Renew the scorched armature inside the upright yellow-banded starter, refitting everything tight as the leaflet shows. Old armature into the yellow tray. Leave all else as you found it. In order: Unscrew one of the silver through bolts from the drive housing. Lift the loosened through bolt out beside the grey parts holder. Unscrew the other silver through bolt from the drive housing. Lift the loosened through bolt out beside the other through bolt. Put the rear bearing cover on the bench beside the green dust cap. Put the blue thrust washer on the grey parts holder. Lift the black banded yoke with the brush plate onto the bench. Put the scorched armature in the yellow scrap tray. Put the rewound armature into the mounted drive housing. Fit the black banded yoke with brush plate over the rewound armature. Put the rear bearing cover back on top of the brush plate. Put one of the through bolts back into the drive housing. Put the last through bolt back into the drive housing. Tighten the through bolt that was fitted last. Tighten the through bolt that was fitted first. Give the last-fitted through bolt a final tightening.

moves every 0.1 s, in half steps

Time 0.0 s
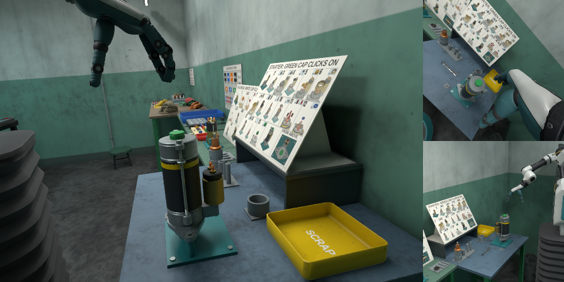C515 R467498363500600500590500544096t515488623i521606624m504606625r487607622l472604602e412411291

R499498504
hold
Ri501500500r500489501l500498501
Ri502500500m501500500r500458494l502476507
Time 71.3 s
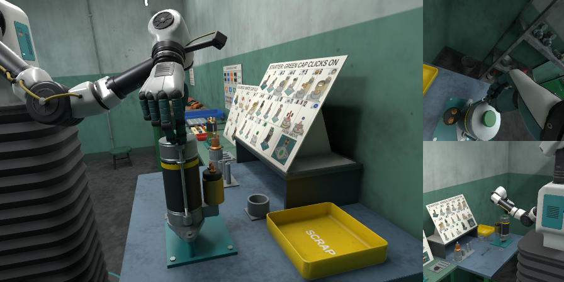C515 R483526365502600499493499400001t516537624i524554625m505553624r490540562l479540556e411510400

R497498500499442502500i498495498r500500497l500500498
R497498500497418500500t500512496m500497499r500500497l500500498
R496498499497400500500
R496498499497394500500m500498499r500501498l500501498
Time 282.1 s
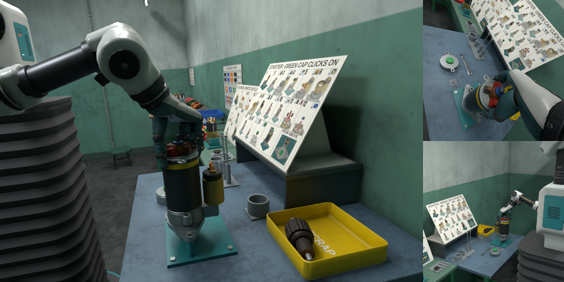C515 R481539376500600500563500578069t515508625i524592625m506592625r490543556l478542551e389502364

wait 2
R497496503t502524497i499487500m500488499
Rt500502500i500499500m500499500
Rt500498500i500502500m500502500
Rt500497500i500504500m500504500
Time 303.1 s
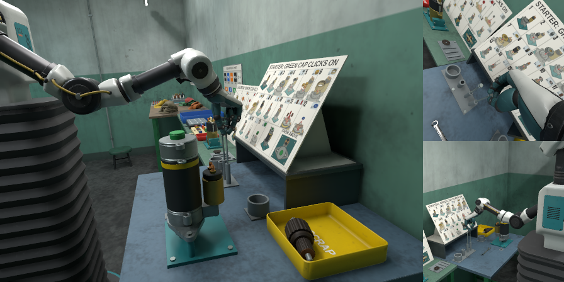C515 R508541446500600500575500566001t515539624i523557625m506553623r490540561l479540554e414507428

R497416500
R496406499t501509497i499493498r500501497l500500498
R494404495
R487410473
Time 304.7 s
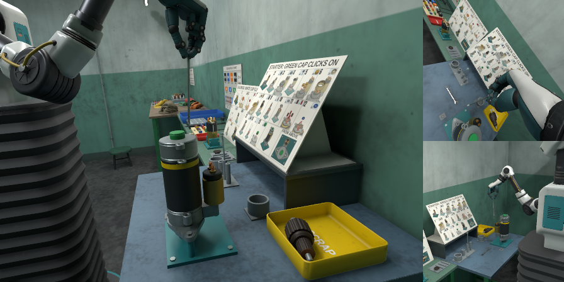C515 R488486405501600500575500566000t516539624i524557625m506553624r490542556l478541551e415494387

R457488449
R460492455
R466492463
R480494480
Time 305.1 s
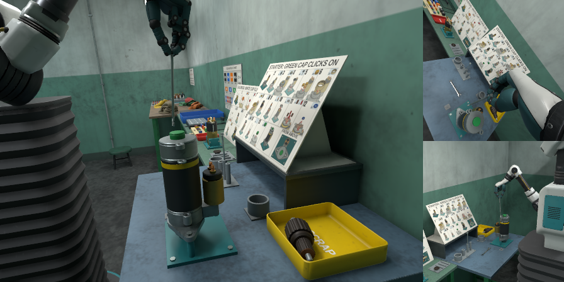C515 R479485394501600500575500566000t516539624i524556625m506553624r490542556l478541551e406492371

R491494495
hold
R499496504
hold
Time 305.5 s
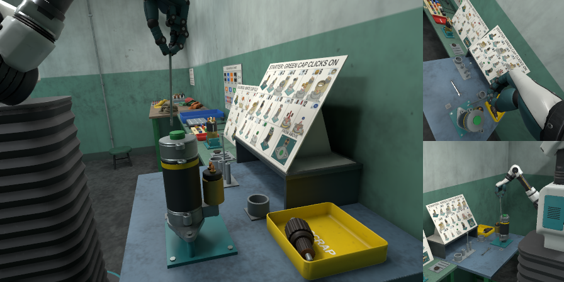C515 R479485394500600500575500566000t516539624i524556625m506553624r490542556l478541551e405491369

hold
hold
hold
R496502489501500496500
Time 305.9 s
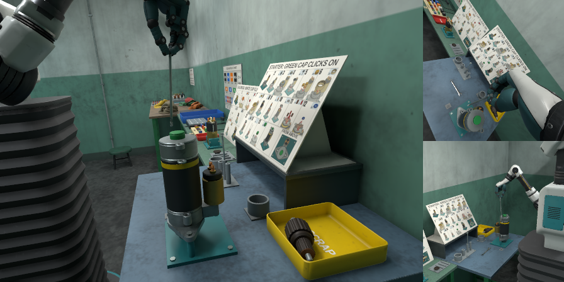C515 R479485394501600500575499566000t516539624i524557625m506553624r490542556l478541551e405491369

R494506476502500491500
R492508469502500489500
R491506474502500489500
R493502486501500493500
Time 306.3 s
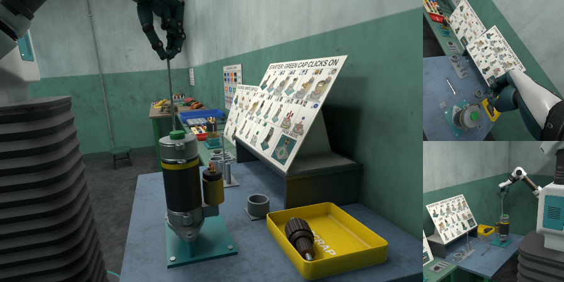C515 R478487387508600501575493566000t516539624i524556625m506553624r490542556l478541551e395487358

hold
R500496506501500498500
R502496504
hold
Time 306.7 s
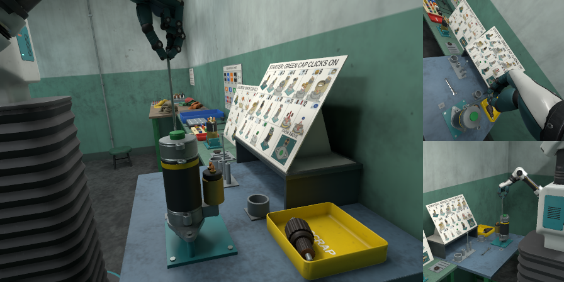C515 R478487388509600502575492566000t516539624i524556625m506553624r490542556l478541551e393486356

hold
hold
hold
R499498502
R500500500
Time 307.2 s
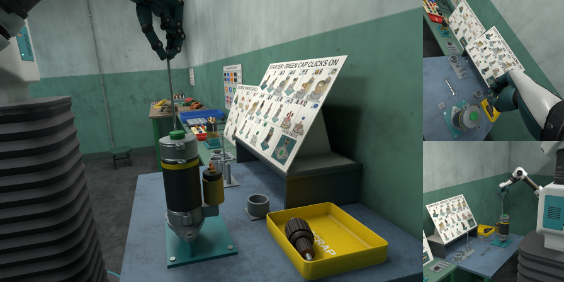C515 R478487387509600502575492566000t516539624i524556625m506553624r490542556l478541551e393486356

R499502502
R499504502
R497504503
R497506503
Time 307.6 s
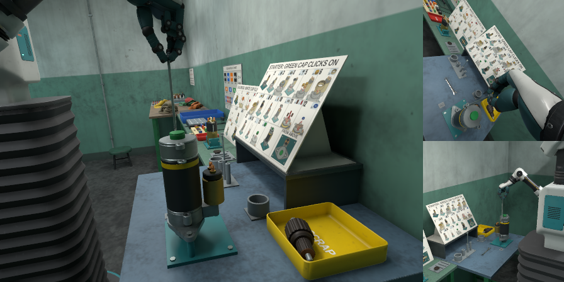C515 R479489387509600502575492566000t516539624i524556625m506553624r490542556l478541551e393486356

R497506503t500508497i498492497m500499500r500501500
R499506502
R500508503
R500508503
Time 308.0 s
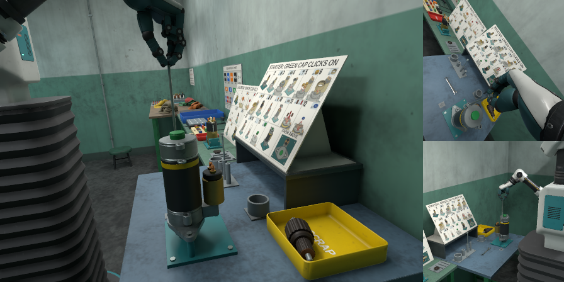C515 R478490387509600502575492566000t516539624i524556625m506553624r490543556l478541551e392487355

R497508503
R497506503
R499506502
R499508502
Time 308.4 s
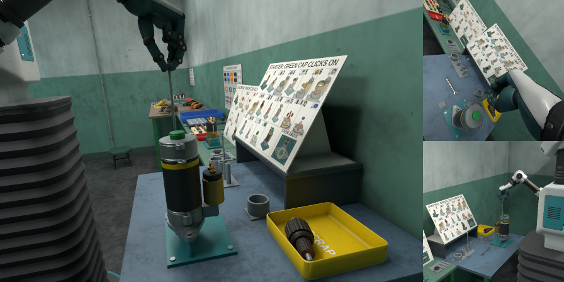C515 R478493387509600502575492566000t516539624i524556625m506553624r490543556l478541551e391487355

R499508502
R497508503
R499506502
R499506502
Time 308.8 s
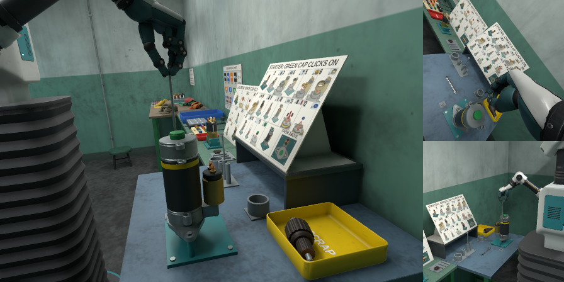C515 R478496387509600502575492566000t516539624i524556625m506553624r490543556l478541551e389488354

R500506503
R499504504
R497502503
R499500502
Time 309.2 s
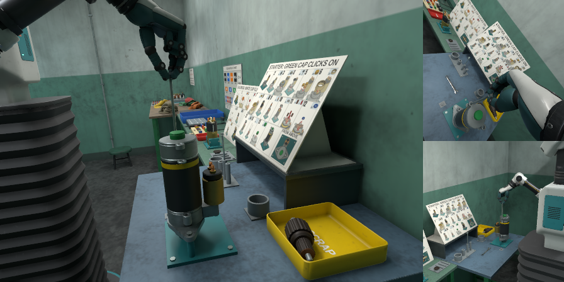C515 R479497387509600502575492566000t516539624i524556625m506553624r490543556l478541551e389488354

R499500502
hold
hold
hold
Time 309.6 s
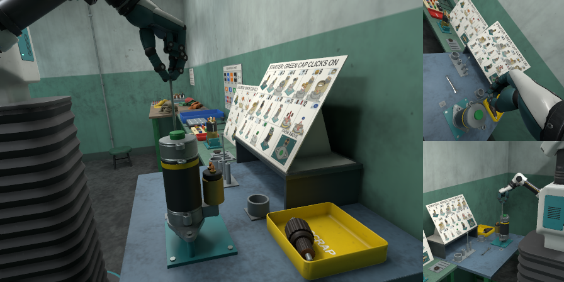C515 R479498387509600502575492566000t516539624i524556625m506553624r490543556l478541551e389488354

R497518503
R497542503
R499558502
R499562502
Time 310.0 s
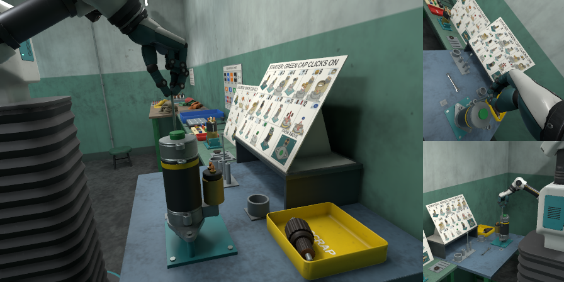C515 R478507387509600502575492566000t516539624i524556625m506553625r490543556l478541551e386490354

R500566503
R499564504
R499556504
R499546502
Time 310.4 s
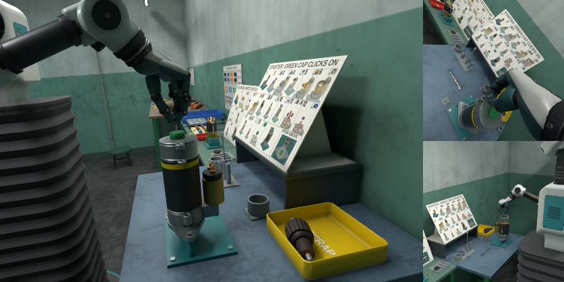C515 R479521387509600502575492566000t516539624i524556625m506553625r490543556l478541551e383496355

R499526502
hold
hold
hold
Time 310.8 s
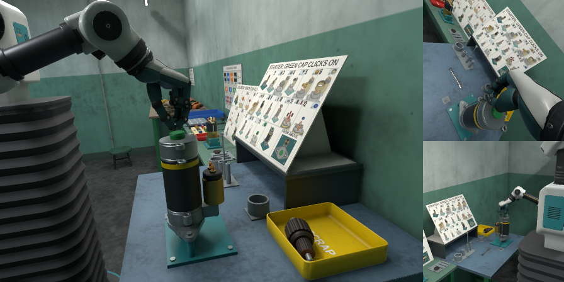C515 R479523387509600502575492566000t516539624i524556625m506553625r490543556l478541551e382498356

hold
Rt499508498i498491497
hold
hold
R496500505498500496500
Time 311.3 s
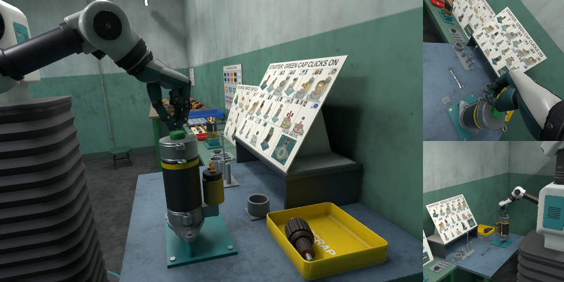C515 R479523387509600502575492566000t515539624i524556625m506553625r490543556l478541551e382498356

R493502505497500492500
R495500503498500493500
R497496503
hold
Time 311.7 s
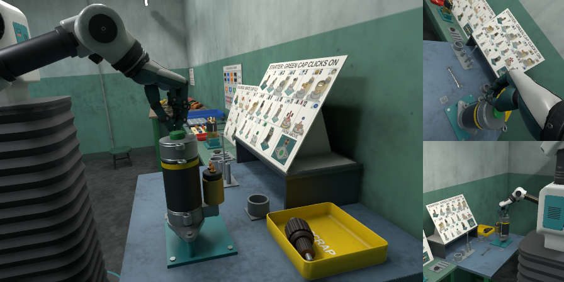C515 R478524387513599501574490566000t515539624i524555625m506553625r490543556l478541551e379497354

hold
hold
hold
hold
R500496503499500502500
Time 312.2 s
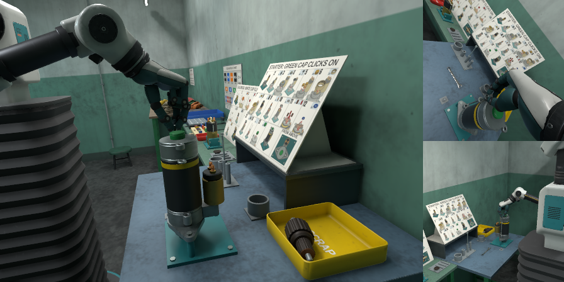C515 R478524387513599501574490566000t515539624i524555625m506553625r490543556l478541551e379497354

R502496504497500503500t501509497i499493497
R502496504497500503500
hold
hold
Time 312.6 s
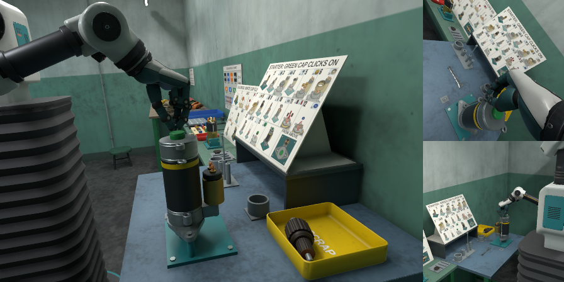C515 R478524388511599500574492566000t515539624i524555625m506553625r490543556l478541551e381499356

hold
hold
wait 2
R497498503
R497500503
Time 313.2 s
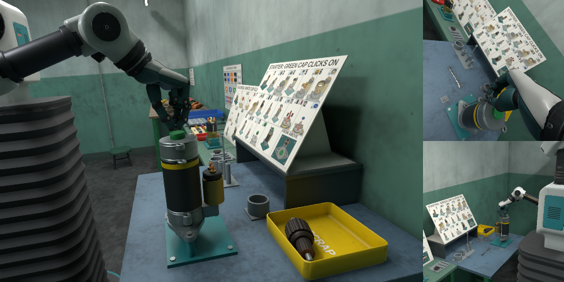C515 R478524388511599500574492566000t515539624i524555625m506553625r490543556l478541551e381499356

R499500502
R499500502
R499502502
hold
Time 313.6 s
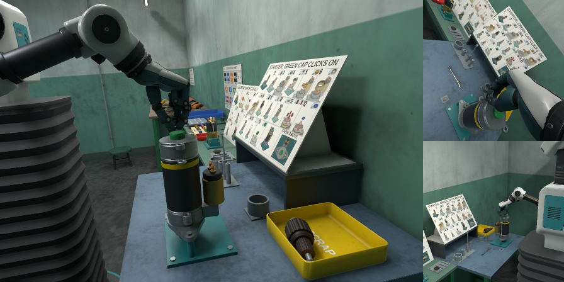C515 R478524388511599500574492566000t515539624i524555625m506553625r490543556l478541551e381499356

R499496502t502509497m500498499
hold
hold
hold
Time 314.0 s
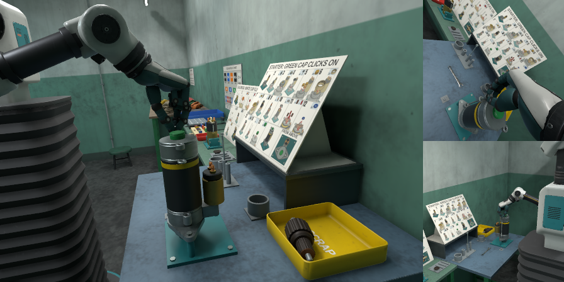C515 R478524387511599500574492566000t515539624i524555625m506553625r490543556l478541551e381499356

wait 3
R499494504
R499490504
hold
R499494502
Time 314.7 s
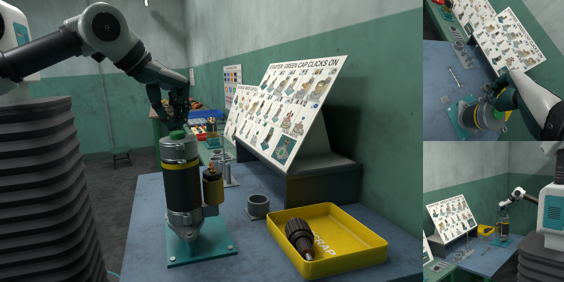C515 R478524388511599500574492566000t515539624i524555625m506553625r490543556l478541551e381499356

hold
hold
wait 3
R499496502500500503500
hold
